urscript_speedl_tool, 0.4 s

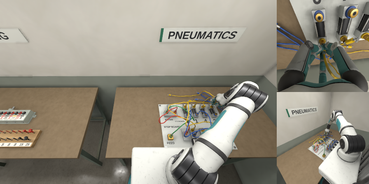R 662 840 556, -7 98 18, -50 -19 85, 8, tips 0 -8 141, 9 -3 145, 9 11 144, -9 11 144, -9 -4 145. Base. Camera 934, 0 77 64, 100 0 0

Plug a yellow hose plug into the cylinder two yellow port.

speedl(in_tool([0.001, -0.004, 0.018, 0.00, 0.00, 0.00]), a=5)
rq_move(246)
set_thumb([0.000, 0.000, 0.000])
set_index([0.000, 0.000, 0.000])
set_middle([0.000, 0.000, 0.000])
set_ring([0.000, 0.000, 0.000])
set_little([0.000, 0.000, 0.000])
set_base([0.000, 0.000, 0.000])
